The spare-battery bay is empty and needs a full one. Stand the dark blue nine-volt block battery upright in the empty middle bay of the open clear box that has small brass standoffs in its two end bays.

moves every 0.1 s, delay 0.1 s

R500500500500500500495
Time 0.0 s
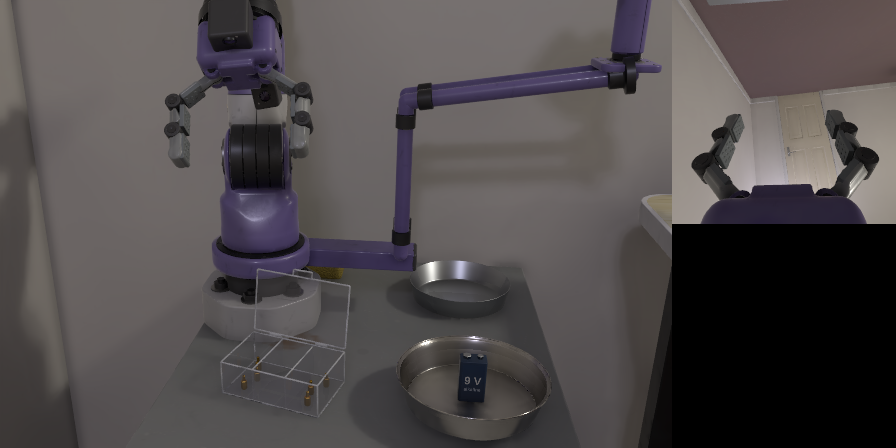C520 R478534379504575434599490495082

R502501500501501499500
R504502499502503497490
R508504498505506493500
R514507497508509489486
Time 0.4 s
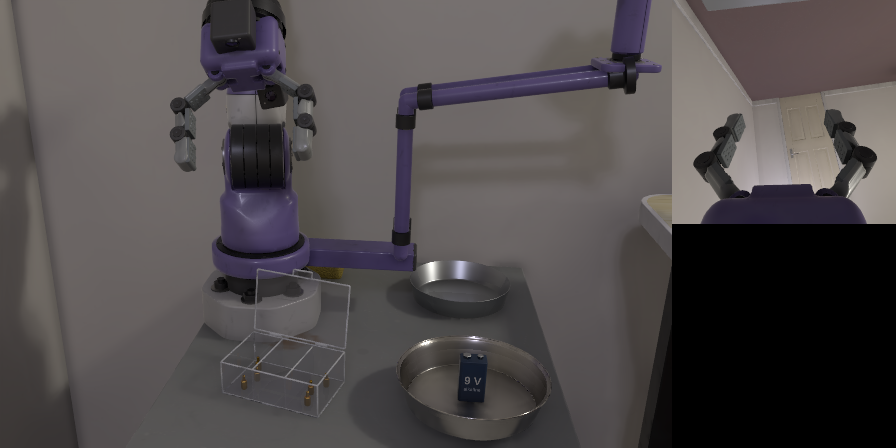C520 R480534379505576436599487492075

R519510497510512487500
R523513497512515486495
R526514498514518486500
R528515500514519486495
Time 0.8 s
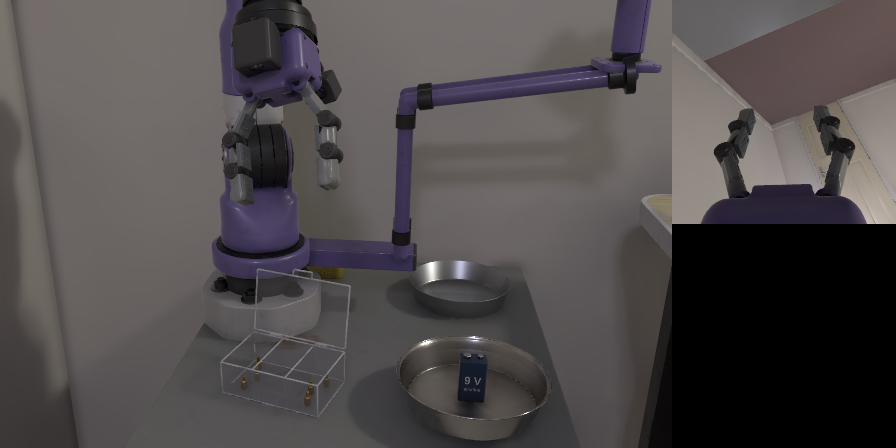C520 R489539378509585448590471468061

R528516501514520488500
R528516503514520490495
R530517505514521492500
R530518507514522494495
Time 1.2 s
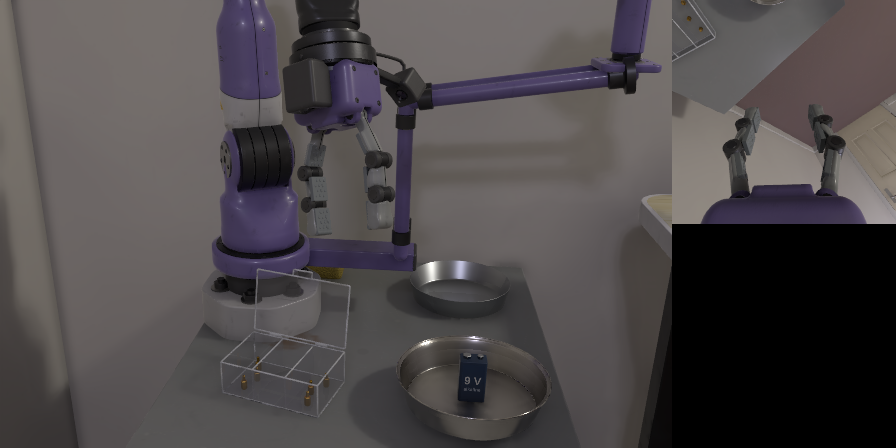C520 R501546379510593465570469436051

R530519509514523496500
R530520511513524497500
R529521513512524499500
R529522515511524502500
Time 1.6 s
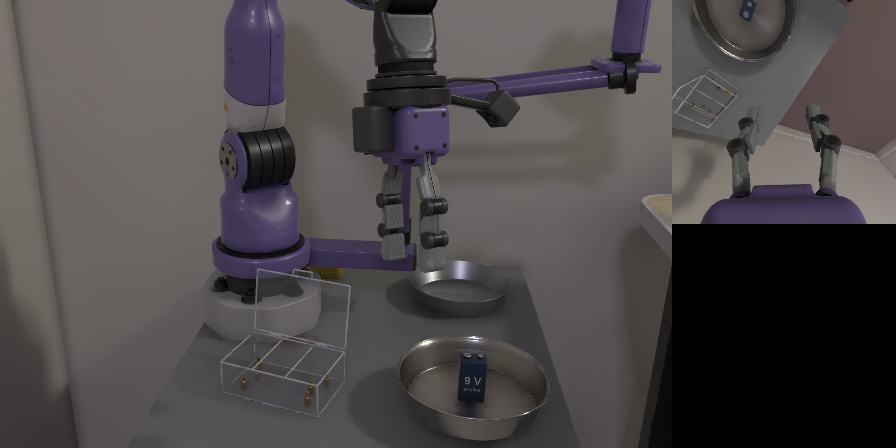C520 R514555383504598482541482411046

R528524518510525504500
R527526520508525505500
R524527520506523505500
R520527519505521506500
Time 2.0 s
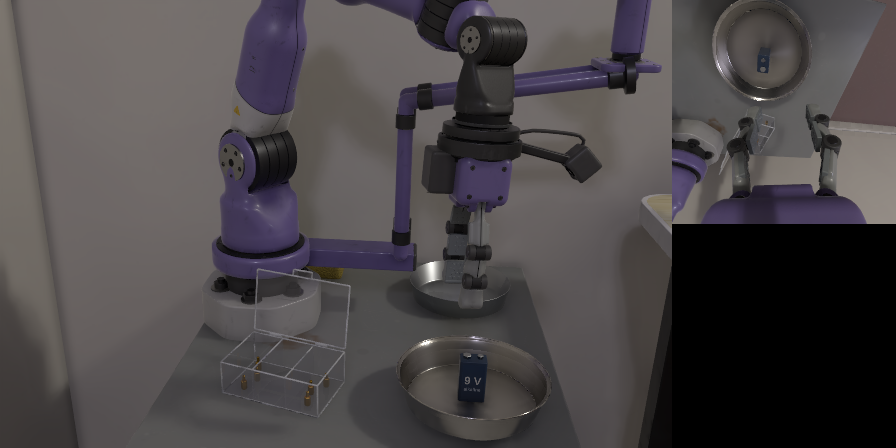C520 R527566392493600496505496400046

R514523515503515505500
R507518509502509502500
R503512504501504500500
hold
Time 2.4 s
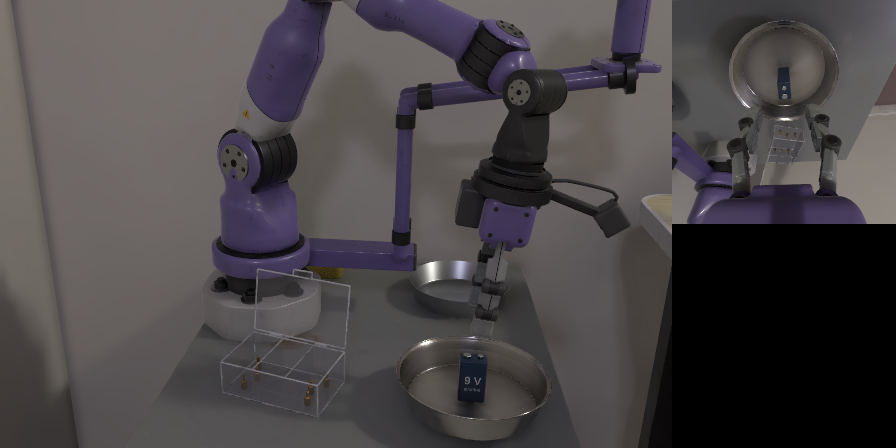C520 R532575397486599502485500401046

hold
R500501500
R499508499
R499516498
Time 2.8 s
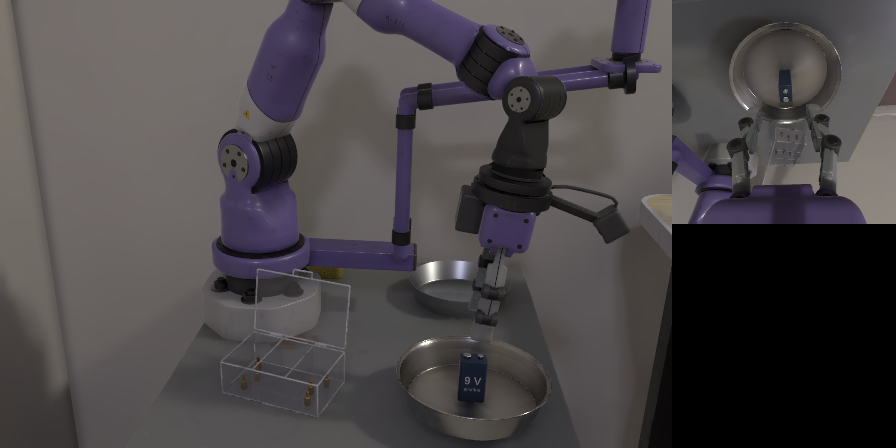C520 R532577397487599502485500401046

R499520499
R499520500
R499516500
R500511500
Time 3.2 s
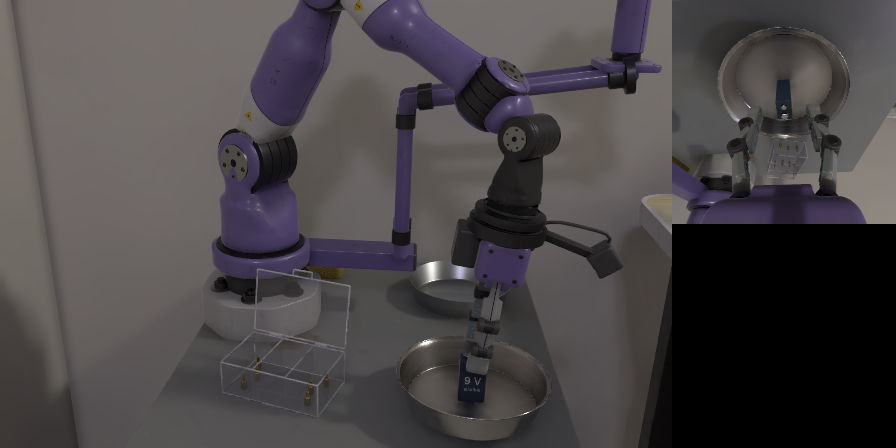C520 R531585397486599502485500401046

R500506500
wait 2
R500500500500500500460
R500500500500500500460
R500500500500500500460
hold
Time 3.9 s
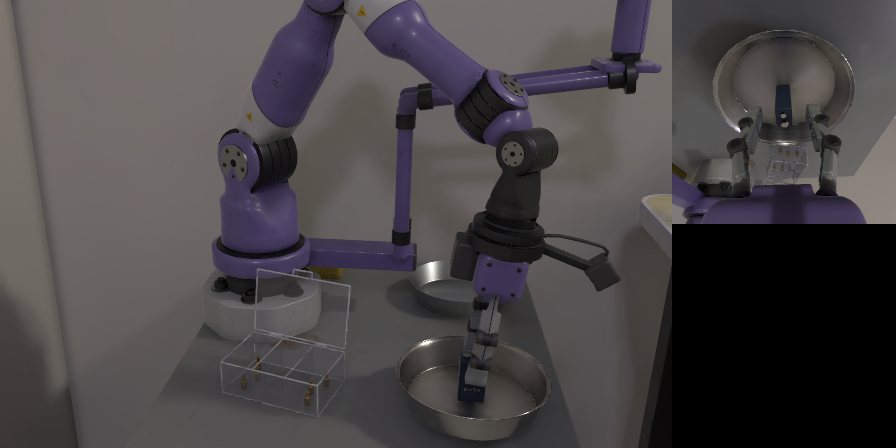C520 R531587397486599502485500401046

hold
R500500500500500500463
hold
R500500500
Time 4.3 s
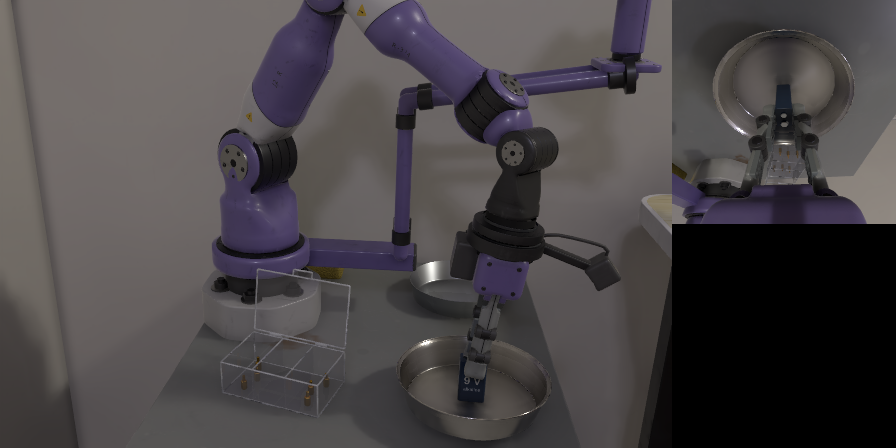C520 R531587397486599502485500401016

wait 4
R500491500
R498480500500501500500
R491472498500503500500
R481469497500506500500
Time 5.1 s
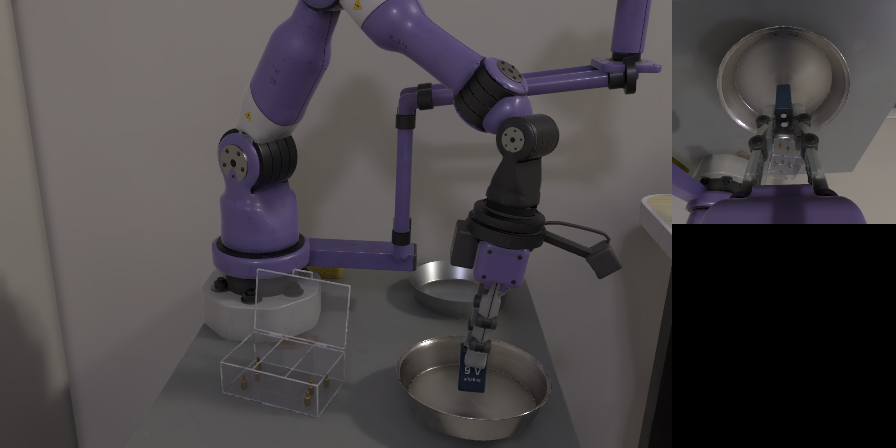C520 R531583397487599502485500401016

R465479497500508501500
R452492498501509501500
R447499502501510501500
R446501506500509501500
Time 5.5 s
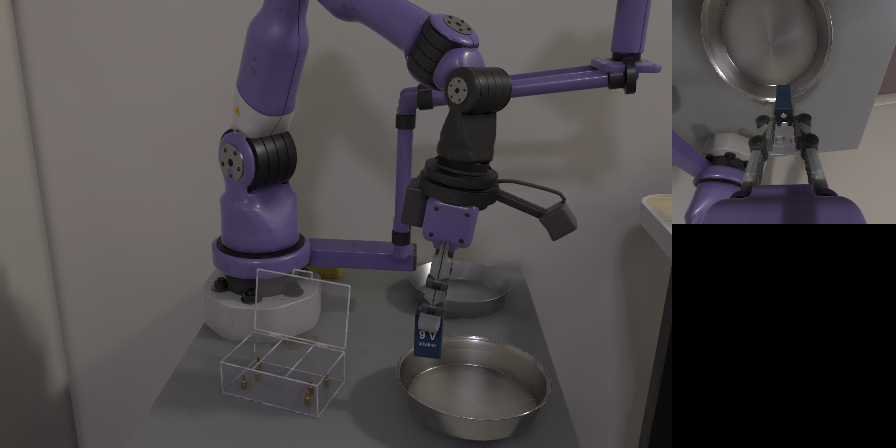C520 R517574396488599504474501403016

R447501512500508501500
R450501517500506501500
R458503519500503501500
R467506519
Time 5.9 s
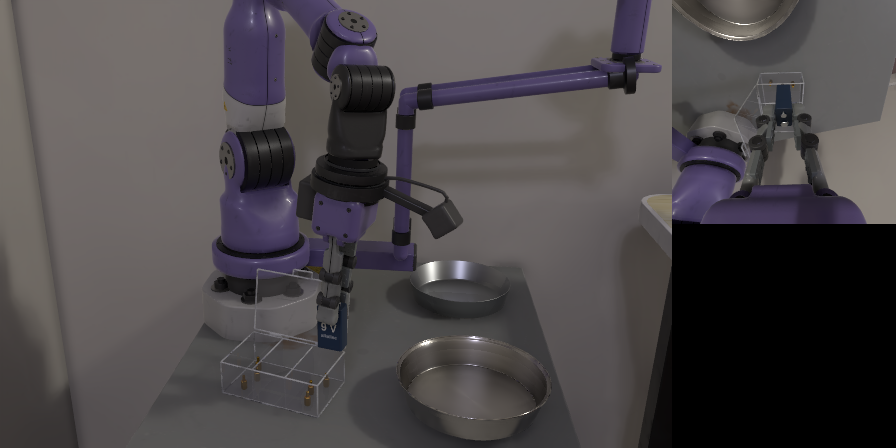C520 R494574400489599505463501407016

R479509514
R490510507
R497506503
R499502501
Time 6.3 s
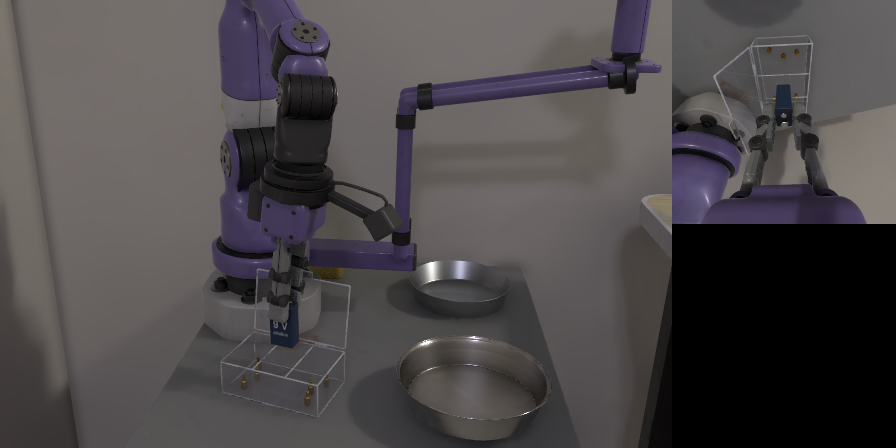C520 R484578406488599505462500408016

hold
hold
R500507499500501500500
R500514499
R500517499
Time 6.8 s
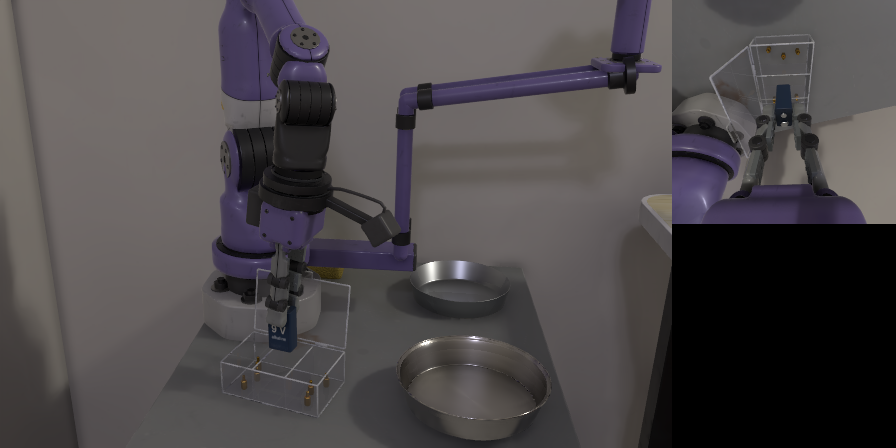C520 R484579406488599506461500408016

R500516500500500500500
R500515500
R500514500
R500511500
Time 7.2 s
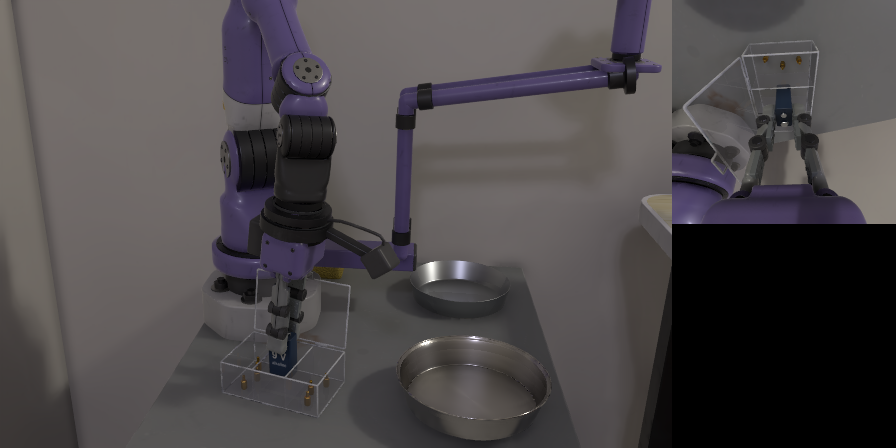C520 R484587406488599506461501408016

R500507500
R500504500
hold
hold
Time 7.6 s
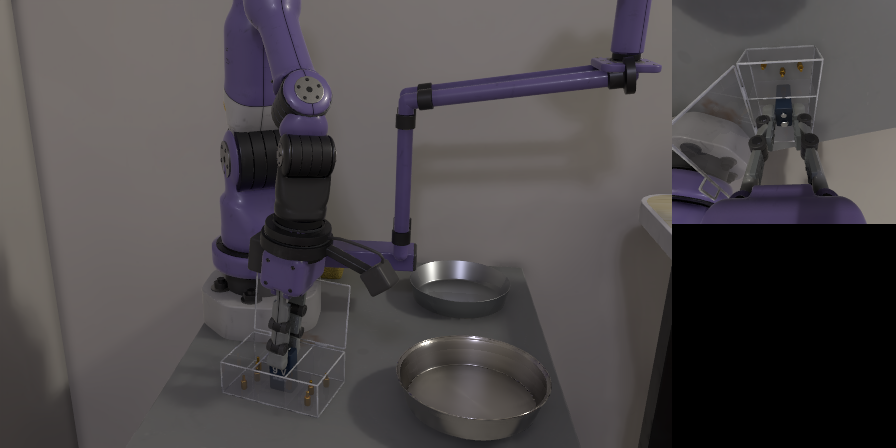C520 R484590406488599506461501408016

R500500500500500500510
R500500500500500500509
hold
hold
hold
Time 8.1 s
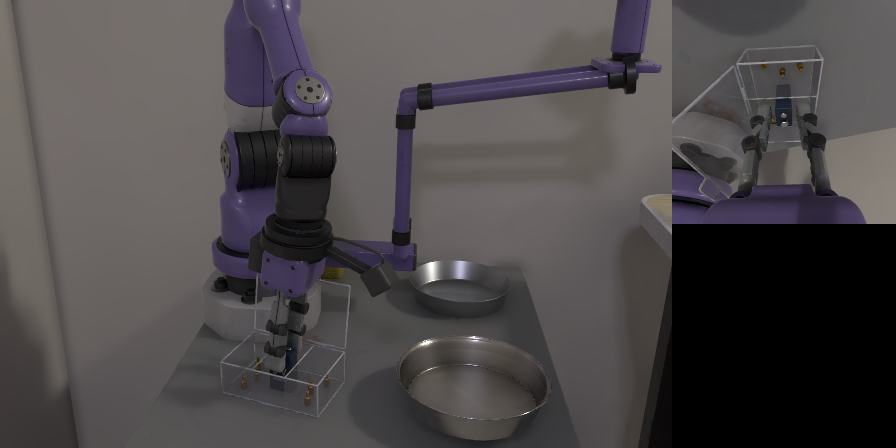C520 R484590406488599506461500408026

hold
R500496500
R500490500
R500481500
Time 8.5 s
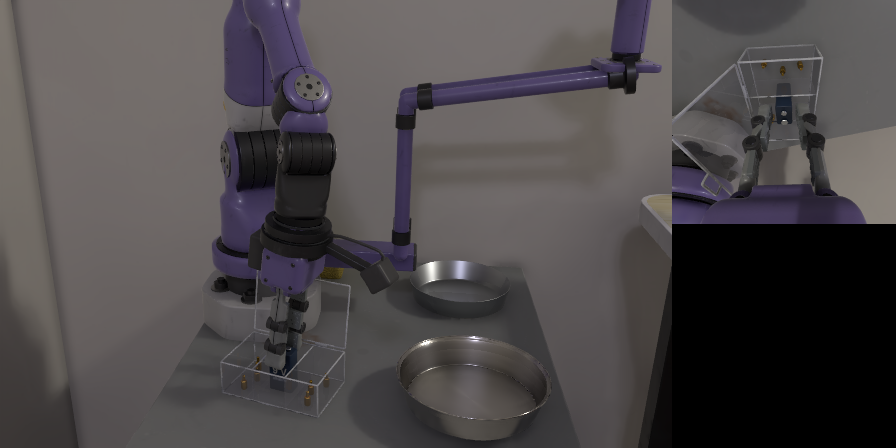C520 R484589406488599506461501408025

R500472500
R500465498
R498460495
R498461494
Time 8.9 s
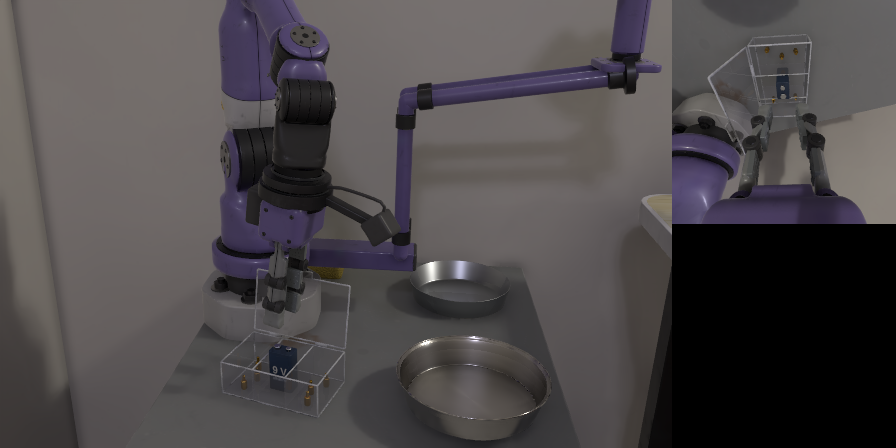C520 R484576405488599505461500408025

R498466495
R498474496501500500540
R499483497501500500540
R500491499500500501540
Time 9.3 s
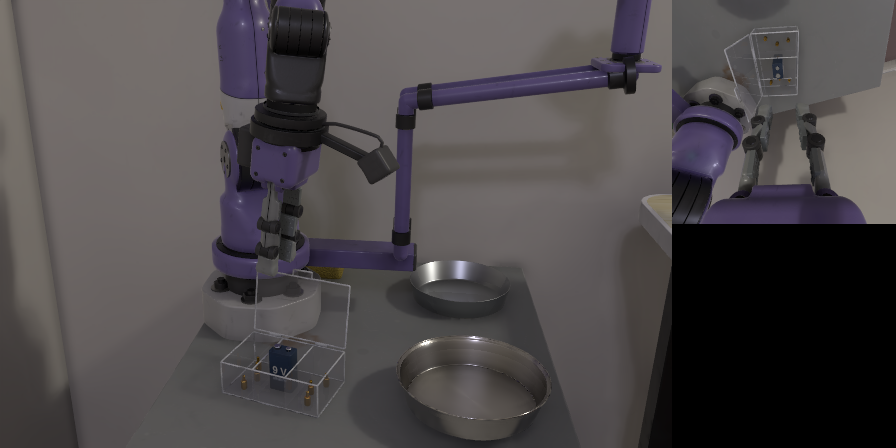C520 R483562403488599506461501408025

R500496500500500501540
R500499500500500500540
R500500500500500500540
R500500500500500500533
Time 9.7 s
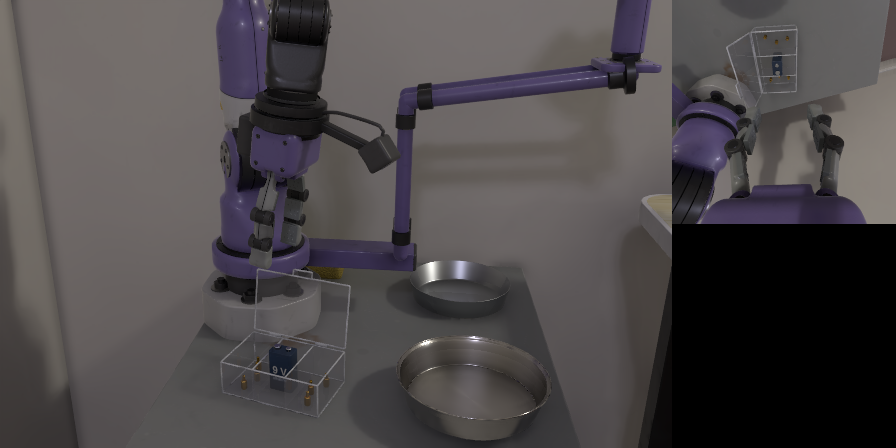C520 R483560403488599506461501408061

hold
hold
hold
hold
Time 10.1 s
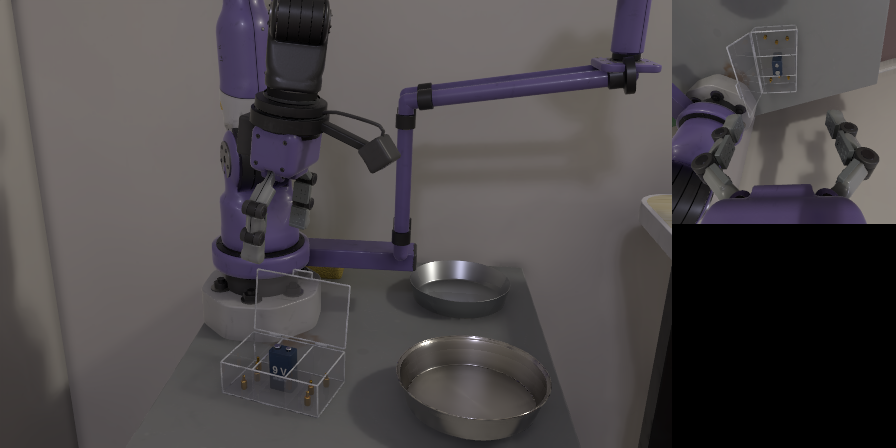C520 R483560403488599506461501408082

hold
hold
hold
hold
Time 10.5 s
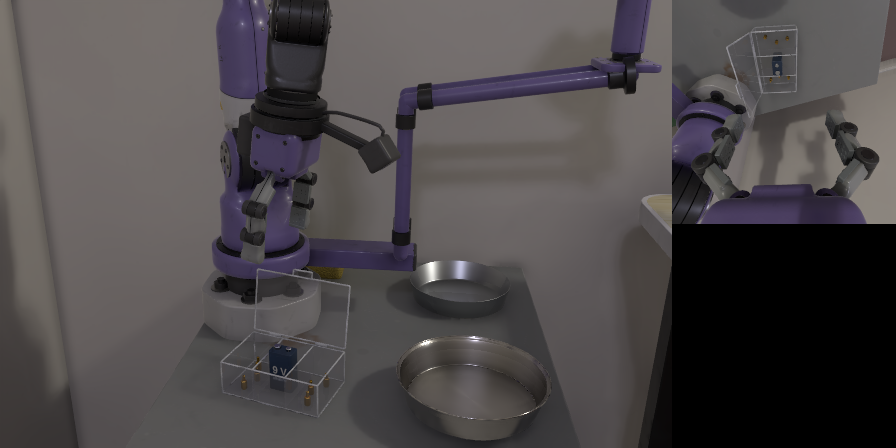C520 R483560403488599506461501408082

hold
hold
hold
hold
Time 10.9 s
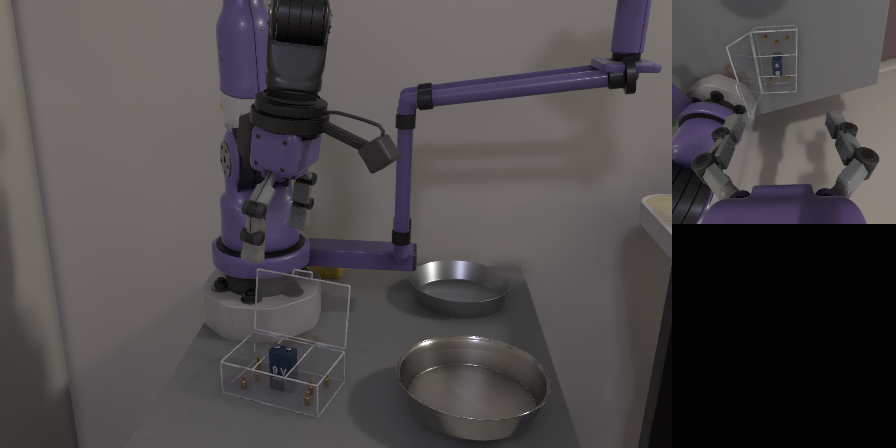C520 R483560403488599506461501408082

done
